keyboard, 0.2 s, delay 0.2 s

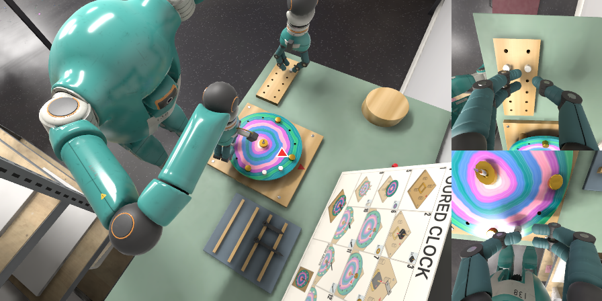R -53 685 331, 1 100 2, -39 2 -92, 15, tips 0 -16 129, 12 15 130, -12 16 130. L 146 693 620, -1 100 0, 84 1 -55, 17, tips 0 17 145, 12 -16 147, -12 -17 147. Base. Camera 1594, -9 90 42, 100 10 0

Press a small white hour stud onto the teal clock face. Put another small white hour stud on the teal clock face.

L> x1
